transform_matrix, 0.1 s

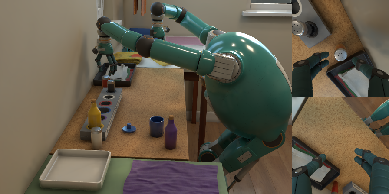R 412 -195 156, 0 0 -100, -75 66 0, 71, tips 0 -45 146, 12 43 147, -12 43 147. L 645 -4 106, 0 0 -100, 86 -51 0, 57, tips 0 38 145, 12 -36 146, -12 -36 146. Base. Camera 189 1698 663, 14 -92 -37, -99 -15 0
right matrix: -0.656 -0.755 0.000 0.412 -0.755 0.656 -0.004 -0.195 0.003 -0.003 -1.000 0.156; gripper: 0.071; thumb: 0.000 -0.045 0.146; index: 0.012 0.043 0.147; middle: -0.012 0.043 0.147
left matrix: 0.509 0.861 0.001 0.645 0.861 -0.509 -0.005 -0.004 -0.004 0.003 -1.000 0.106; gripper: 0.057; thumb: 0.000 0.038 0.145; index: 0.012 -0.036 0.146; middle: -0.012 -0.036 0.146
base: 0.000 0.000 0.000

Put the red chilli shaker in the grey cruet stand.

right matrix: -0.656 -0.754 0.000 0.412 -0.754 0.656 -0.004 -0.195 0.003 -0.003 -1.000 0.156; middle: -0.012 0.044 0.147
left matrix: 0.508 0.861 0.001 0.645 0.861 -0.508 -0.005 -0.004 -0.004 0.004 -1.000 0.102; middle: -0.012 -0.037 0.146
